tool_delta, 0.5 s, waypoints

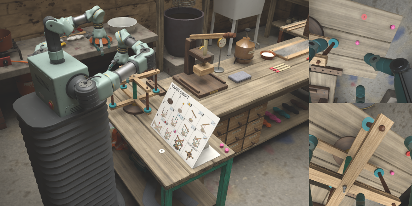R -203 924 1664, -10 99 -4, -53 -2 85, 142, tips 0 -81 147, 71 41 146, -71 41 147. L -354 867 1901, 0 100 0, -97 0 25, 82, tips 0 15 147, 56 -33 147, -57 -33 146. Base. Camera 1959, 0 56 83, 100 1 0

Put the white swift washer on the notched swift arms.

R505458477500500500473t500516499i484490500m516491499 L500500500500500500501t500501501i500499501m500500500 B500500500
